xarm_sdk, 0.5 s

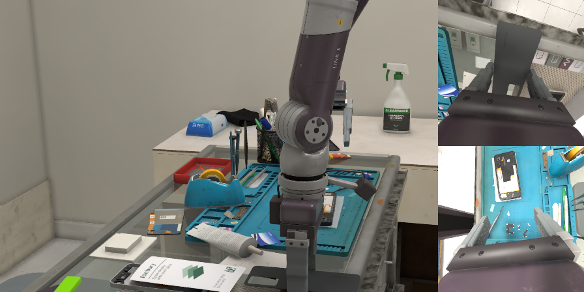R 414 -14 101, -8 59 -80, 99 14 0, 94. L 346 449 20, 1 1 -100, -7 100 1, 72. Base. Camera 121 1414 486, 33 -91 -26, -94 -33 -3
right.set_servo_cartesian([413.8, -14.1, 101.3, 179.8, -36.7, 98.0])
right.set_gripper_position(850)
left.set_servo_cartesian([345.8, 448.7, 20.2, 179.3, 0.7, -176.1])
left.set_gripper_position(649)
base.move(0.0, 0.0, 0.0)

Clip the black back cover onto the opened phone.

right.set_servo_cartesian([413.9, -14.0, 101.2, 179.8, -36.7, 98.0])
left.set_servo_cartesian([335.8, 448.0, 26.1, 179.3, 0.6, -176.1])
left.set_gripper_position(596)
base.move(0.0, 0.1, 0.0)
